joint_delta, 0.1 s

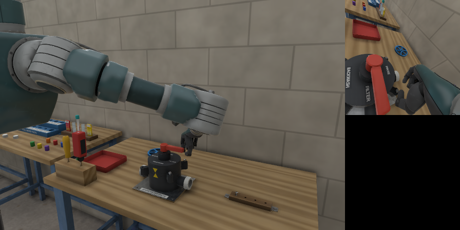R joints 57 53 -75 80 96 -43 -29, 584 -207 124, -8 8 -99, 71 71 0, 10, tips 18 29 107, 18 65 108, 7 43 74, -10 40 66, -22 39 59. Torso joints 842. Base. Camera -266 -640 538, 84 49 -24, 50 -87 -1

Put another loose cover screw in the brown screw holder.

R490497501493501507491501t500500500i500500500m500500500r500500500l500500500 B500500500
